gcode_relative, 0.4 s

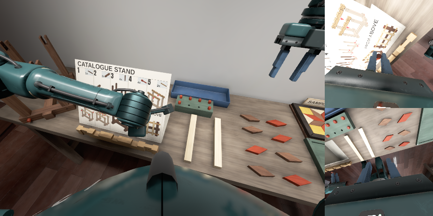R 435 -348 1127, -24 9 -97, -34 -94 -1, 43. L 397 81 962, 52 12 -85, -86 1 -52, 14. Base. Head 0 48. Camera 108 0 1347, 67 0 -74, 0 -100 0

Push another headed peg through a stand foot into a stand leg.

T2 G91 G1 X12.9 Y99.2 Z-21.3 A11.7 B6.2 C-13.5 S0.3
